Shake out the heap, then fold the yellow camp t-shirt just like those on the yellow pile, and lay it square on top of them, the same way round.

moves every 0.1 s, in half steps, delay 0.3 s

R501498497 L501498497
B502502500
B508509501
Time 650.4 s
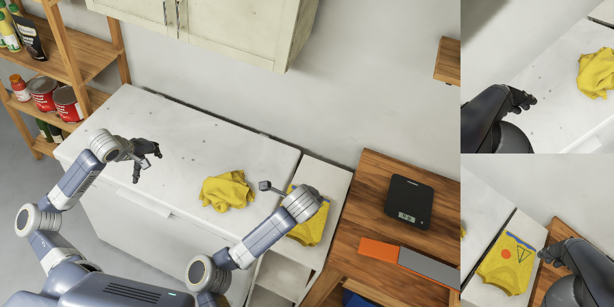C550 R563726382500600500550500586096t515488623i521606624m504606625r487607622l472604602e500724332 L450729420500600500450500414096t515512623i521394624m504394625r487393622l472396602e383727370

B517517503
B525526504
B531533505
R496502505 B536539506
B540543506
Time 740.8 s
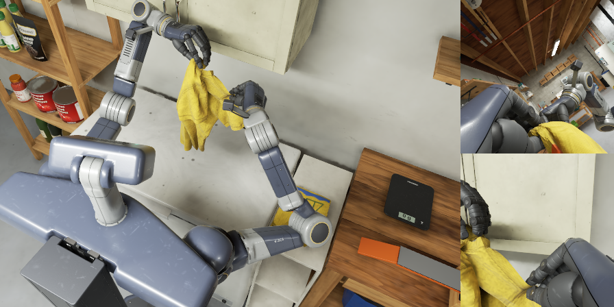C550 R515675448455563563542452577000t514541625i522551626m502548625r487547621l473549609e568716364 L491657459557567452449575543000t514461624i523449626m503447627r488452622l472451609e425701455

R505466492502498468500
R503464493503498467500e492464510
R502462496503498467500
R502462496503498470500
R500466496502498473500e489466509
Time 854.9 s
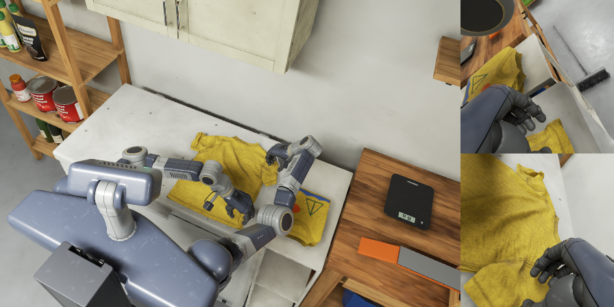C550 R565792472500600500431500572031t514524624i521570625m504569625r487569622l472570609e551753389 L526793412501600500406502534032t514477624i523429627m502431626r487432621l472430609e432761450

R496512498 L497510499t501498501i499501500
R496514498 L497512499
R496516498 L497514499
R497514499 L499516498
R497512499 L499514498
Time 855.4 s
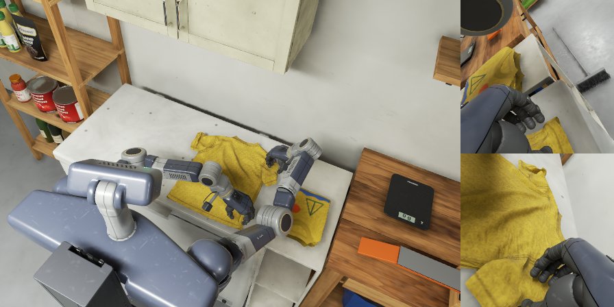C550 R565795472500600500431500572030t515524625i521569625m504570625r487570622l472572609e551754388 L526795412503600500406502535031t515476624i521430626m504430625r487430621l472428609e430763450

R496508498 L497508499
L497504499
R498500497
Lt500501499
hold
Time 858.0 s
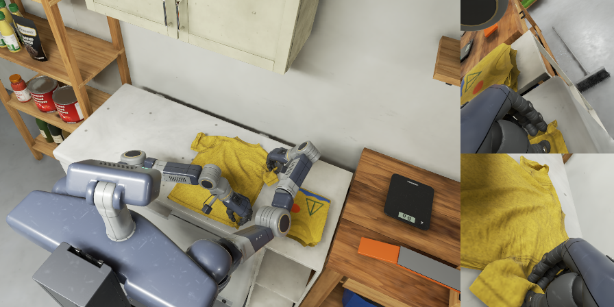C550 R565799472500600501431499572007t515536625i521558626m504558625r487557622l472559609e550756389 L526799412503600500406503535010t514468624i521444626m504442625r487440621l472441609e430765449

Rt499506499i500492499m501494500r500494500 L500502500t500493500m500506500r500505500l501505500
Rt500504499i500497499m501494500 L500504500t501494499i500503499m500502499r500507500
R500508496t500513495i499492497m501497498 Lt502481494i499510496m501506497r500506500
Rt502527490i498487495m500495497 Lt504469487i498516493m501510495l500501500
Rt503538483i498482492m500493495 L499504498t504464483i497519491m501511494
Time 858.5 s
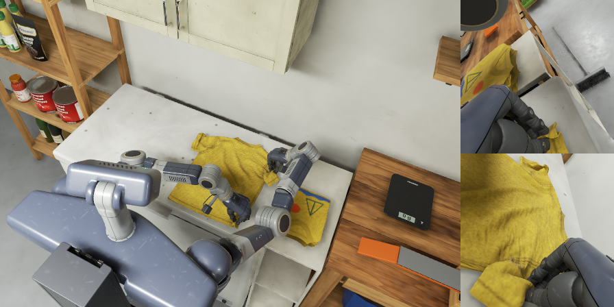C550 R565799472500600501431499572001t515538626i521553626m504553626r487549622l472550610e550756389 L526799412503600500406503535000t514465626i521451625m504449626r487447621l472449609e430765449

Rt504539483i498481492m500492496 L499502498
Rt504538482m501492496
L500504500m502507496
hold
hold
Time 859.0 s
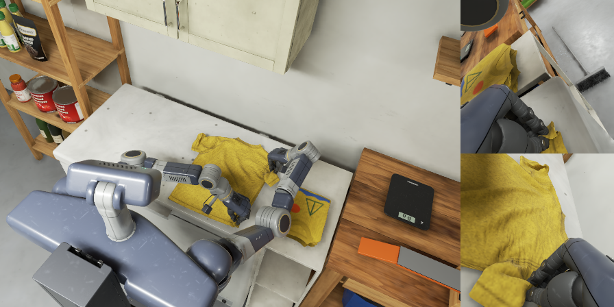C550 R565799472500600501431500572000t515539626i521552626m503550625r487547622l472549609e550756388 L526799412503600500406502535000t514463625i521451625m503453624r487453621l472451609e430765449

Rt503537483
L497502499
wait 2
L499504498
hold
Rm501492496
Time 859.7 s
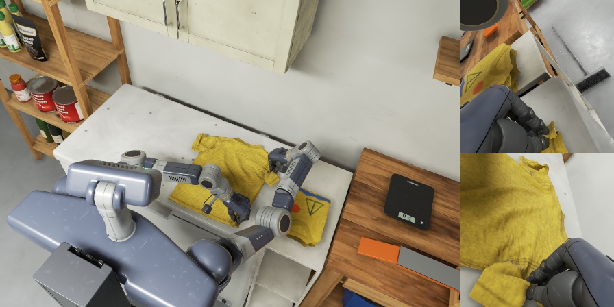C550 R565799472500600501431500572000t516540626i523553626m504550625r487547622l472549609e550756388 L526799412503600500406503535000t515463625i521451625m505452625r487453621l472451609e430765449

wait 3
R498506497
hold
hold
R496498498 L497498499
R494490499 L494492499498500501500
R492478503 L493484500
R486466504498500501500 L489478502497498499500
R480462505 L485476502
R476464508 L482476504
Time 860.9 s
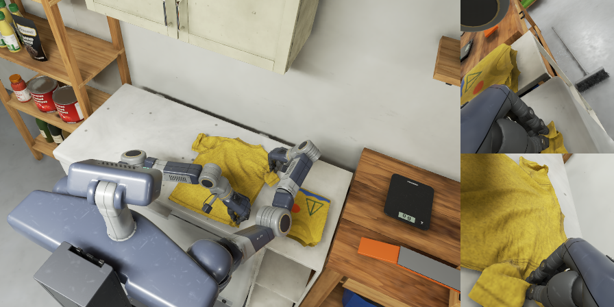C550 R565798472500600500431500572000t516540626i523553626m504550625r487547622l472549609e550756389 L526798412502600499406502535000t515462625i521451625m505452625r487453621l472451609e430765449

R473468510 L479480508
R470472512 L480484510
R466478514 L479488511
R462484514 L476490510
R458486516 L475492509
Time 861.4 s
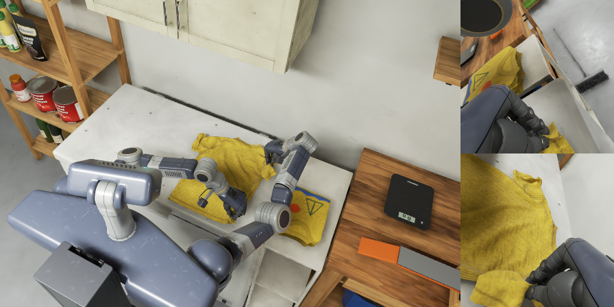C550 R560789475500600499431500572000t516540626i523553626m504550625r487547622l472549609e550753391 L522792414502600498406503534000t515462625i521451625m505452625r487453621l472451609e427763451

R458492516 L475496509
R459498518 L476500510
R459506518 L478504509e477500505
R460512515 L479508508
R464514513 L481508507
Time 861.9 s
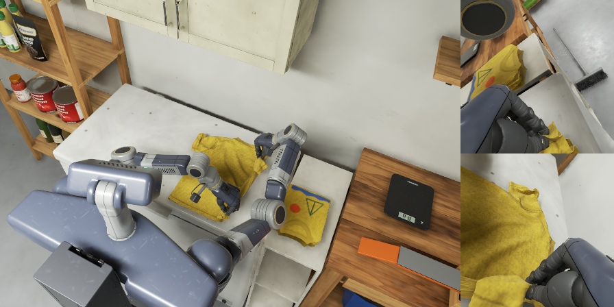C550 R550785480500600499431500572000t516540626i523553626m504550625r487547622l472549609e546752393 L515790417503600498406503534000t515462625i521451625m505452625r487453621l472451609e421764452

R466518514503500501500 L483510506
R471522511 L484510505
R475522509 L488510503
R480522505 L491508501
R488518503 L494506501
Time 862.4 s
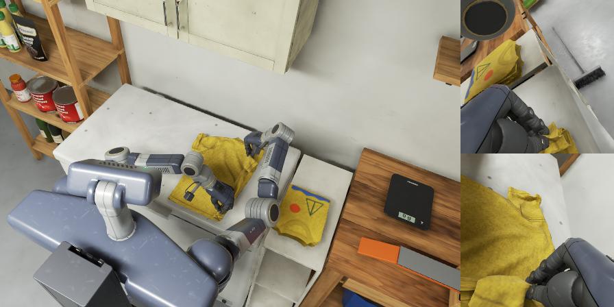C550 R540790485500600500431500572000t516540626i523553626m504550625r487547622l472549609e542755396 L510793420503600498406503534000t515462625i521451625m505452625r487453621l472451609e415765452

R491512501 L494504501
L497502499
hold
hold
hold
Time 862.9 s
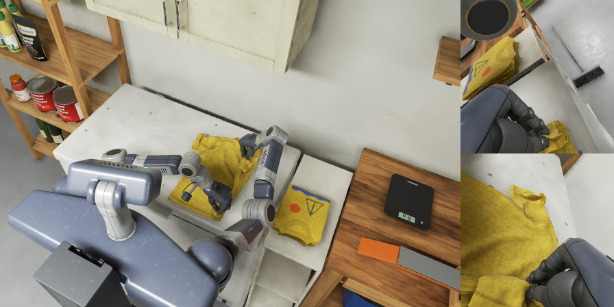C550 R536795487499600500431500572000t516540626i523553626m504550625r487547622l472549609e540757397 L508795420502600498406503534000t515462625i521451625m505452625r487453621l472451609e413767452

hold
hold
R499500498
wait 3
R498494497499502498500 L497496499500500496500
R498490497496502498500 L496492500497502488500
R498486497495504496500 L494488501494502483500
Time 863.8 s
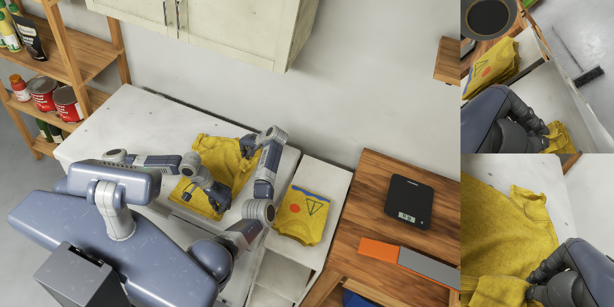C550 R536795487499600500431499572000t516540626i523553626m504550625r487547622l472549609e539757397 L509795420502600498406503534000t515462625i521451625m505452625r487453621l472451609e413767452

R496484498495506496500 L491488501492502479500
R494484499495504496500 L491490501492504476500
R494486499494504494500 L493490500492504476500t504467484
R494488499496506493500 L494494501491502478500
R494488499497506495500 L492496503490502476500
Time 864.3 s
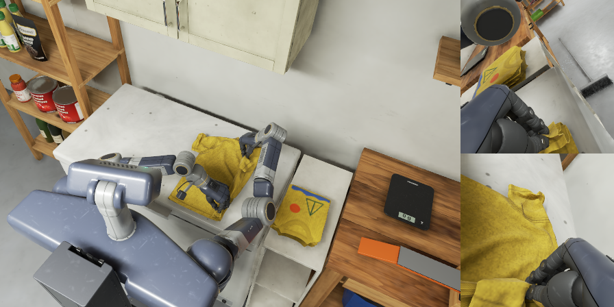C550 R536792487502600497433503574000t516540626i523553626m504550625r487547622l472549609e539756398 L508792421514599494408515535000t515462625i521451625m505452625r487453621l472451609e406772449

R492490498495506496500 L491498501490504476500e464536466
R490490499494506494500 L491498501491504478500e469534465
R491492501494506494500 L490500504491502478500
R491494501495504496500 L490500504491502478500
R491494501496504498500 L492500503492502479500
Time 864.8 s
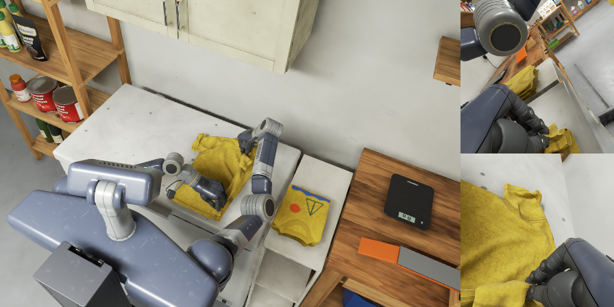C550 R535789487506599492437510577000t516540626i523553626m504550625r487547622l472549609e538753399 L507791421536592485415539536000t515462625i521451625m505452625r487453621l472451609e396783441

R491496501496504498500 L492500503494502483500
R493496500496504498500 L494500501494502487500
R494496499 L496500500495502492500
R496498498499502498500
hold
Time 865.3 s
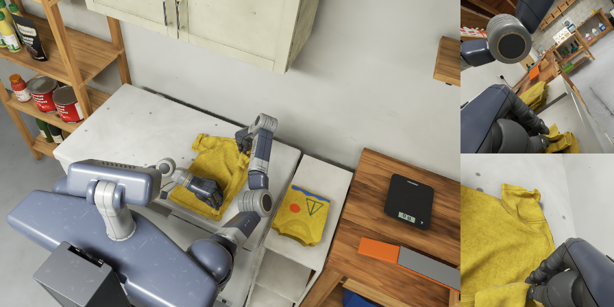C550 R533788488509599487441516579000t516541626i523553626m504550625r487547622l472549609e536750401 L506790422553582477426558533000t515462625i521451625m505452625r487453621l472451609e391793429

hold
hold
hold
R500506496501498502500 L498504497
R500516496504498502500 L498508497501500502500
R501520497 L498510497
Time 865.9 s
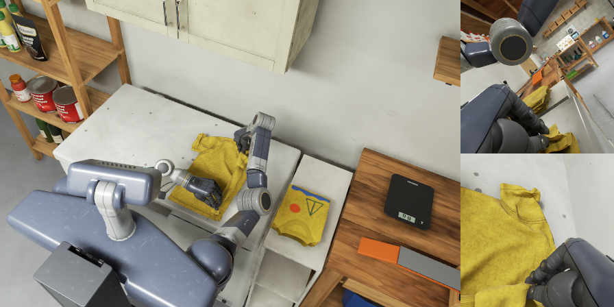C550 R532788488510598485443518580000t516541626i523553626m504550625r487547622l472549609e535750402 L505790422556579475428561532000t515462625i521451625m505452625r487453621l472451609e391794426

R501518497503500501500e506508494 L499510498502498503500
R500518496504500502500 L499510498
R500516496 L499508498501500502500
R499510498 L499506498
R499502498
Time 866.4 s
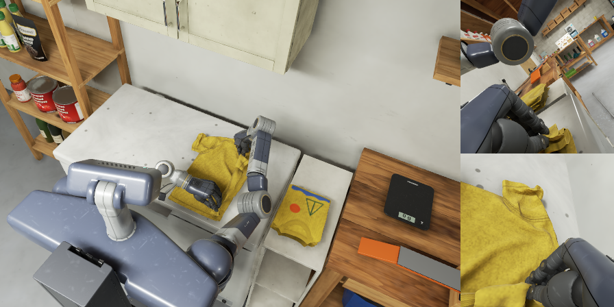C550 R532792488509599487442516580000t516541626i523553626m504550625r487547622l472549609e537753401 L505793422555580475427560533000t515462625i521451625m505452625r487453621l472451609e390795425

hold
hold
hold
Rr500501500
Rt502525490i497487495m500498498r500506500l499505500 Lt503476490i499510496m500502498r500496501l499496501
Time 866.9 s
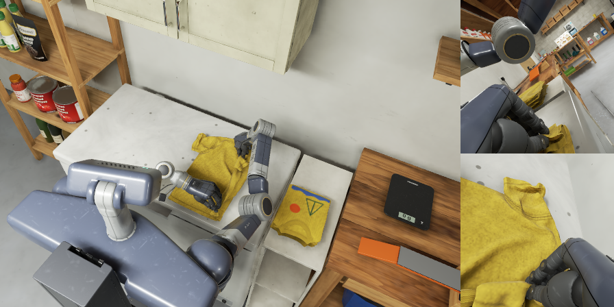C550 R532794488508599488442514580000t516541626i523553626m504550625r487547622l472549609e537754400 L505794422554581476426559533000t515462625i521451625m505452625r487453621l472451609e390795425

Rt500503497i498504500m500509500r500512500l499511501 Lt501495497i500494501m499491500r500489501l499488501
Rt499486499i499513499m500513500r499520500l499519501 Lt500508499i500487500m499488500r500485501l500486500
Rt500482499i499514499m500512500r500516500l500514500 Lt500511500i499485500m500488500r501490500l501486499
Rt500482499i499517499m500512500r500511500l501507499 Lt500513501i499484500m500489501r500493499l501492499
Rt500493499i499506499m500506500l502505499 Lt500506501i499494500r500495499
Rt500499500 Lt500501500m500497501
Ri500497500 Li500503499l500499500
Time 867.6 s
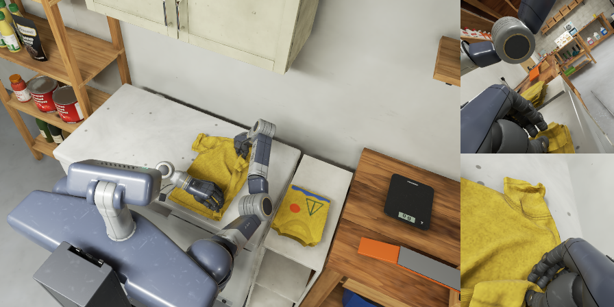C550 R532794488508599488442514580015t515532625i521563626m504562625r487564622l471566610e537755400 L505794422554581476426559533010t515466624i521441626m504441624r487440622l472437609e390795425

Rt500504500i501500500r500496500l500497500
Rt501509499i500498500m500499500
Rt501510498i500497499m500498500r500496500
Rt500507499
Rt500502500i500499500r500498500l500498500
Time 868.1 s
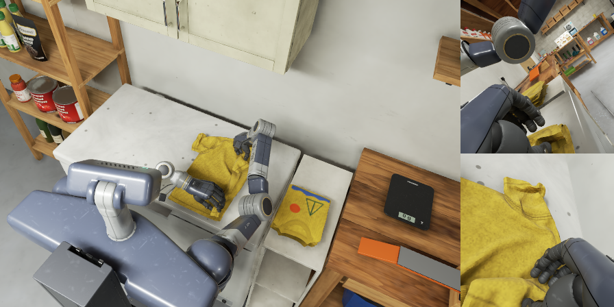C550 R532794488508599488442514580028t515526624i521569625m504568625r487568622l473570609e537754400 L505794422554580476426559533021t515471624i521435625m504435626r487435621l472433609e390795425

Rt500498500
Rt500497501r500498500l500498500
hold
Rt500498501l500499500
Ri500501500r500499500
Rt500499500
hold
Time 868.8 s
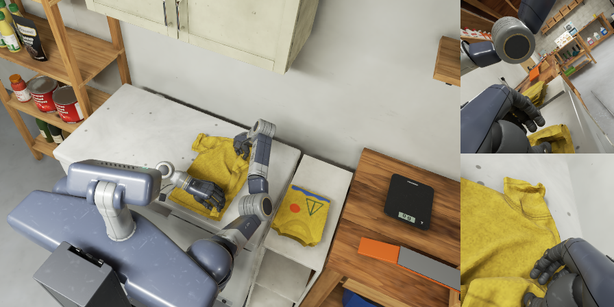C550 R532794488508599488442514580020t515531624i521567625m504566625r487562622l472564609e537755400 L505794422554580476426559533021t515471624i521435625m504435626r487435621l472433609e390795425

Rt500499500
R499494498503500501500 L494496499501500502500
R499488498504500502500 L491494501502500503500
R500482496504500502500t500495501m500502501r500507500l500507500 L490488504503500505500
R500476496504502502500 L489484505504500507500
R501474497505502504500t500496500 L488482503504500507500e493478526
R502472496505500504500 L489482502504498510500
R503470493505500504500 L493478500504494514500
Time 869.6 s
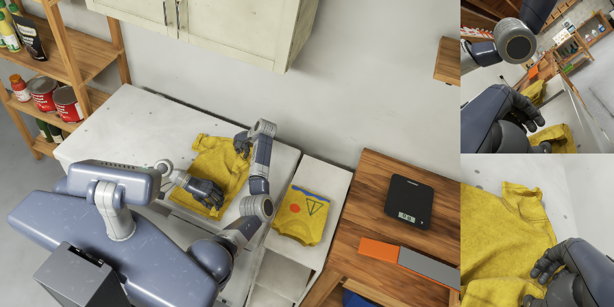C550 R532791488507599491441511580024t515528624i521567625m504567625r487565622l472567610e538755399 L503792423552582477425557534021t515471624i521435625m504435626r487435621l472433609e390794427

R505470490505502504500 L496476498507492519500
R511468484505504504500 L498472497507490522500
R517468478507504503500 L499468494508488524500
R523468472508504505500 L499468494508488524500
R527468467506504506500 L497466492507486522500
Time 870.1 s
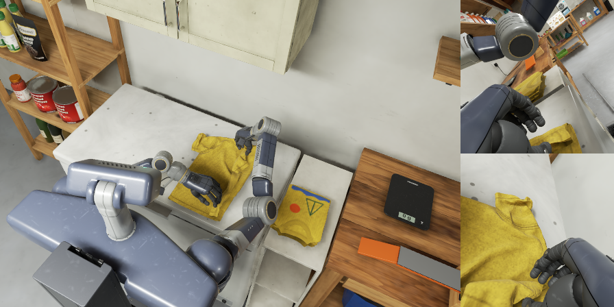C550 R533784487503600496442506582027t515526624i521567625m504568626r487568622l472571609e540755397 L500787424541590484416544533021t515471624i521435625m504435626r487435621l472433609e389787436

R532466464505504504500 L497462492507486522500
R535464462505504504500 L497460492508488524500
R533468463505502504500 L499462491507490522500
R530472465504502502500 L499466491506490517500
R524476471504502502500 L499474494503492512500e526452519
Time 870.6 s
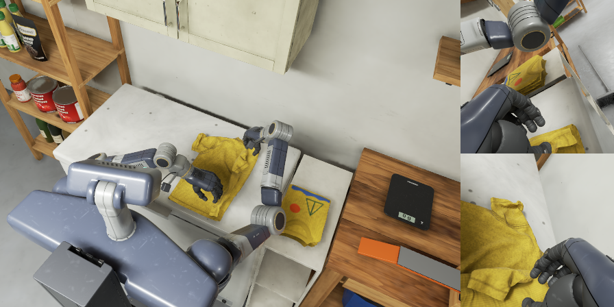C550 R541775479499600502446498584027t515526624i521567625m504568626r487568622l472571609e547758391 L499778423522597494405522524021t515471624i521435625m504435626r487435621l472433609e396771449

R516482481 L498480497503496508500
R505492490 L498490497
L498498497501498502500
R499498498
L499500498500500500500
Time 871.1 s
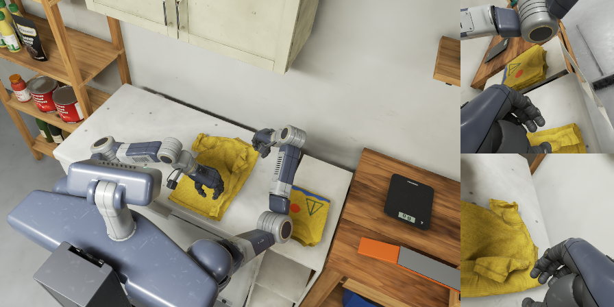C550 R547769472497600505447494585027t515526624i521567625m504568626r487568622l472571609e552759385 L499771422509600499402509518021t515471624i521435625m504435626r487435621l472433609e405757457

R498500497t500498500i500502500m500502499r500502500l500502500 L500500500
R494510494504496502500 L504506500500504500500
R489522490506492506500m500502500e502522485 L509514499501508502500
R483534487511488510500 L514522500500510504500
R481542484515484512500 L520526502500512504500
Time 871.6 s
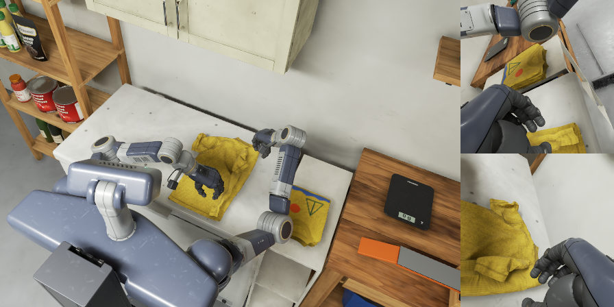C550 R547769472497600505447494584029t515525624i521568625m504568625r487569622l472572609e552759385 L499771422508600499402508518021t515471624i521435625m504435626r487435621l472433609e406756457

R482544486516482511500 L523530500500514504500
R482542490516482511500 L523532500500514504500
R482540494516482514500 L522530501502514503500
R486538497514482515500 L520528502502514503500
R488534500513484513500 L520526502502512503500
